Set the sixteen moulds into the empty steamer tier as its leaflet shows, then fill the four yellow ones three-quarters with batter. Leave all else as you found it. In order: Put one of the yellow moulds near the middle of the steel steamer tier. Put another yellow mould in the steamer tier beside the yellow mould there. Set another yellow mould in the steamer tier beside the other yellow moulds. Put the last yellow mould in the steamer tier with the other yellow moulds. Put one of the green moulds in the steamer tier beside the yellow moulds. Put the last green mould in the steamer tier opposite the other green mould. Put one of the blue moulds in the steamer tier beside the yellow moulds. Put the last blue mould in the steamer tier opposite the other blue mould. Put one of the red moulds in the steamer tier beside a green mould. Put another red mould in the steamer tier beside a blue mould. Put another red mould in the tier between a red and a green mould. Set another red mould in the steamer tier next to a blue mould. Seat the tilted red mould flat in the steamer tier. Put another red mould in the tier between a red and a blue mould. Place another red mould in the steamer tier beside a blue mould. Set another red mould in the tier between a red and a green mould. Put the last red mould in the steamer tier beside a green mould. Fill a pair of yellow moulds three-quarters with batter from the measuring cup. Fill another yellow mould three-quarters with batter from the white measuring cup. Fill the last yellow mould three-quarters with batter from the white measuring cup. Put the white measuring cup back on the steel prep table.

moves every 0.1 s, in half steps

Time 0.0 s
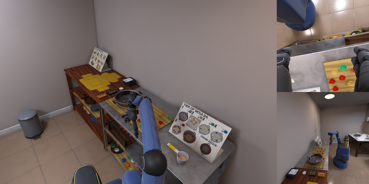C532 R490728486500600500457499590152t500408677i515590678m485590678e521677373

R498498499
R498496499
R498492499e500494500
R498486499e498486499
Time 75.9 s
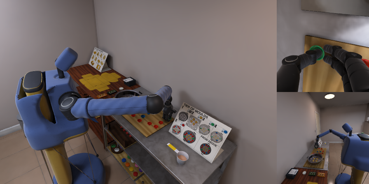C532 R577766561517597517432524431002t500486677i515510678m485511678e522646452

R498496502t500506499i500496500m500496500
R498472502m500496500e497486503
R498442502t500502499m500499500
R490414506t500504498i500497498m500498499
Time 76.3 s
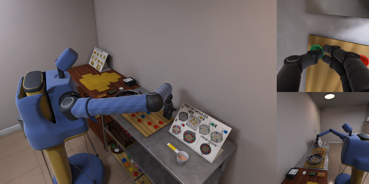C532 R577759561517597517432525431000t500489677i515508678m485509678e521642451

R483408512
R464416531498498500500t500505498i500496498m500496498
R443434551498496500500i500496499e493462531
R426456563e497470540
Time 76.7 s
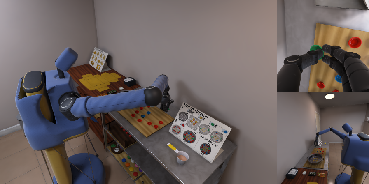C532 R568742569518597518433525430000t500490676i515507678m485508677e519633453

R423472567500496502500m500497499e500480545
R419484568
R417490569500496502500
R417492569500496500500
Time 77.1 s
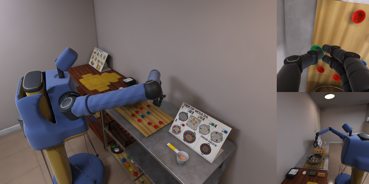C532 R551740584516597518435524428000t500490676i515507678m485508677e519629464

R419492570500496500500e501492558
R419494570500496500500e498490563
R419494570500496500500e498494563
R419494570500496500500e497498565
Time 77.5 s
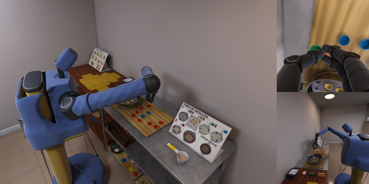C532 R533739599517597518437525426000t500490676i515507678m485508677e518626478

R419494568500496502500e495494567
R419496568500496502500
R419494570502496500500
R419494570502496500500
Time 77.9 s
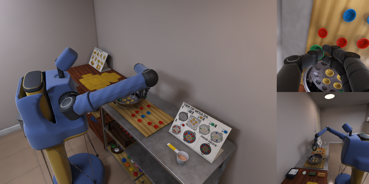C532 R516738614516597519439524425000t500490676i515507678m485508677e516624494

R419494568500496500500e485496575
R419506566500496500500e484502580
R427522561500496500500e487514575
R447548543e497532559
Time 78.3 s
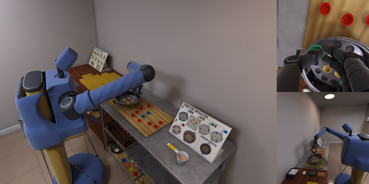C532 R500741628515597519441524423000t500490676i515507678m485508677e513624511

R470564524e506542538
R488562509
R495544503
R498522500
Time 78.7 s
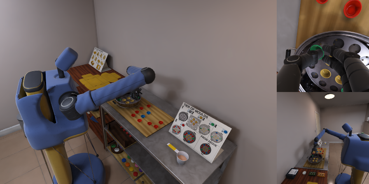C532 R498754630515597519441524423000t500490676i515507678m485508677e514632517

R498504500
hold
hold
R498512500
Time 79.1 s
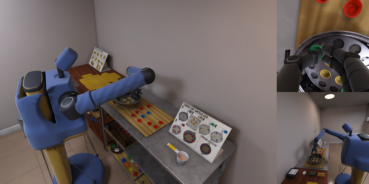C532 R498754630515597519441524423000t500490676i515507678m485508677e514633517

R498526500
R498530500
R498528502
R498522502
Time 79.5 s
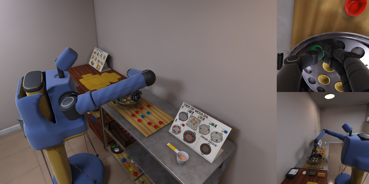C532 R498761630515597519441524423000t500490676i515507678m485508677e515637518

R498516500
R496508499
hold
R498498502
hold
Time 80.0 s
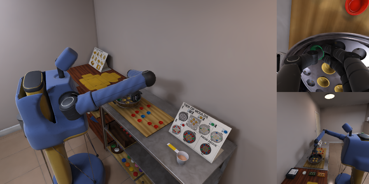C532 R498763630515597519441524423000t500490676i515507678m485508677e516639519

Rt500503499
Rt500501500i500499500m500499500
Rt500499500i500501500m500501500
Rt500498500i500502500m500502500
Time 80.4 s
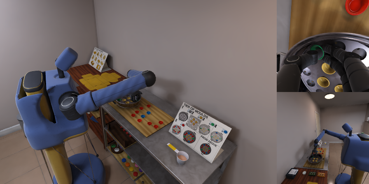C532 R498763630515597519441524423000t500489677i515508678m485509678e516639519

Rt500497500i500504500m500504500
Rt500496500i500505500m500505500
Rt500495500i500506500m500505500
Ri500505500
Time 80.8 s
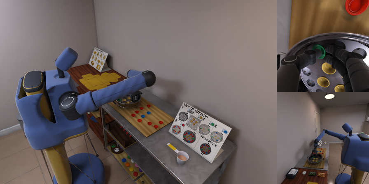C532 R498763630515597519441524423008t500484677i515513678m485514678e516639519

hold
hold
R498494500
R498474500
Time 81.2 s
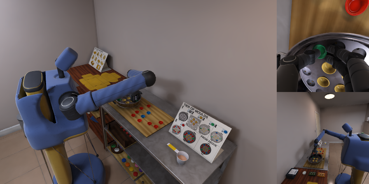C532 R498762630515597519441524423011t500483677i515516678m485515678e516638519

R498448502e494470490
R498424502500504500500e489454487
R501410496500510500500e487452485
R511416480500520500500e492458473
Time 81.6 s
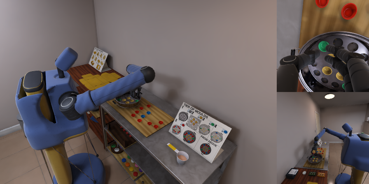C532 R499746629516597519437525427011t500483677i515516678m485515678e513629516

R523430464500530500500e495462466
R532460448498536500500
R536486441498536500500
R538500441498536500500
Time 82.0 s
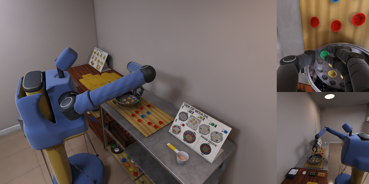C532 R506739617520597514420525446011t500483677i515516678m485515678e514624507

R538502443498536500500e500482465
R533504444500536500500e490468471
R533502444500536500500e497482469
R536506442498536500500e507502469
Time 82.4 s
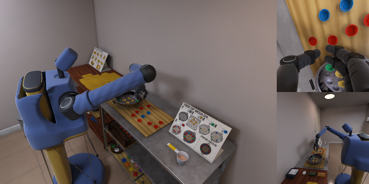C532 R514740604523597508408524469011t500483677i515516678m485515678e513619499

R538512443498536500500
R538518443498536500500e509506471
R536522442498536500500e497486479
R533530446498536500500e500496484
